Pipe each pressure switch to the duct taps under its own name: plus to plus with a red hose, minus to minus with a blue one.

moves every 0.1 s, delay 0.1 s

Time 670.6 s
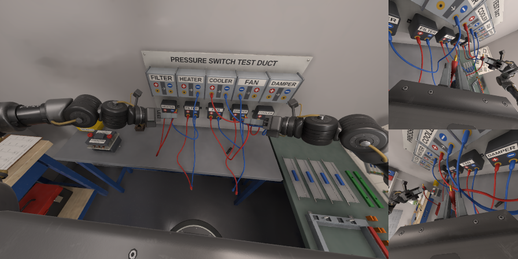C549 R553593345427539556564568536012e644587265 L480593353583540540556434451012e363554305 E506549

R530495546474511520500e493493520 L514496548469489485500e524499523
R522501544484506512500 L511501546482493491500e523500521
R514503535 L507501536493497496500
R507502523498501501500 L503501523
R502500512 L500500512500499500500
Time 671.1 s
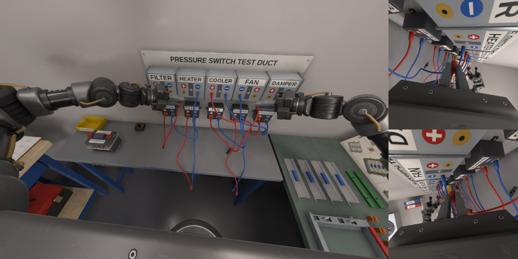C549 R567590365423538552542591496012e641583273 L486590374586538535542410495012e374553315 E506549

R500500505 L500500504
L500500501
hold
hold
R502500506
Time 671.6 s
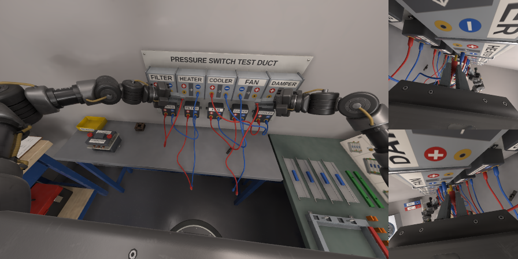C549 R568591369424538552542591496012e639583276 L486590377585538536542410495012e376554316 E506549

R502500512
R502500513
R501500511
R501500508
R501500505
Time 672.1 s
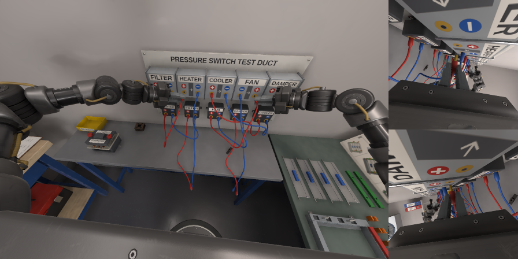C549 R569591374424538552542591496012e637582280 L486591377585538536542410495012e376554316 E506549

R501500505
R501500506
R501500509
R502500510
hold
